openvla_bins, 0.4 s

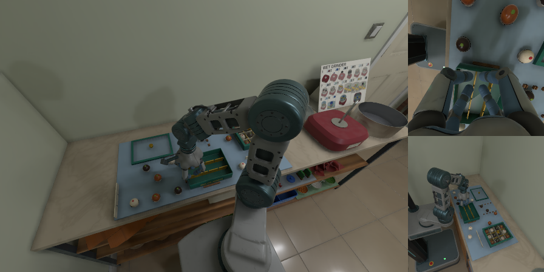R -59 153 712, 0 68 73, 29 -70 66, 25, tips 0 -22 157, 22 0 157, 0 22 157, -21 0 158. Base. Camera 705, 0 -69 -73

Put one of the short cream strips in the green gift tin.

51 146 110 128 64 61 39 128 128 128 128 128 128 128 128 128 128 128 128 128 128 128
